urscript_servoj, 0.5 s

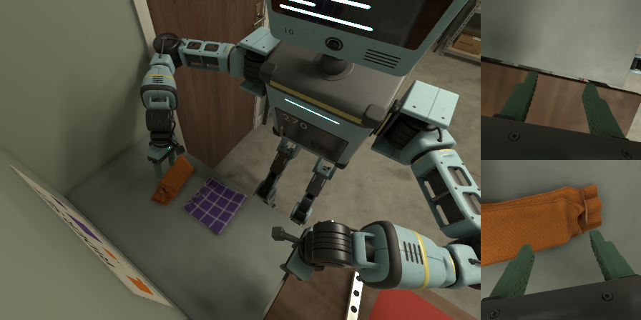R joints 112 75 -100 118 -103 68 -59, 462 -365 900, 24 6 -97, 94 24 25, 66. L joints 109 43 -83 107 -86 84 -26, 482 156 968, -1 -21 -98, -100 -1 1, 53. Torso joints 430. Base. Camera 694 129 1617, -48 -34 -81, -59 81 2
servoj([1.9609, 1.3043, -1.7368, 2.0579, -1.7989, 1.1882, -1.0216]) # right
rq_move(102) # right
servoj([1.9094, 0.7567, -1.4452, 1.8662, -1.5090, 1.4722, -0.4569]) # left
rq_move(131) # left
set_torso([0.430])
set_base([0.000, 0.000, 0.0000])

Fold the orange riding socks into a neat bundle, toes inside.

servoj([1.8785, 1.4864, -1.7574, 2.2714, -1.8616, 1.2321, -0.9622]) # right
rq_move(95) # right
servoj([1.9097, 0.7563, -1.4455, 1.8649, -1.5093, 1.4729, -0.4576]) # left
set_base([0.000, 0.000, 0.0001])
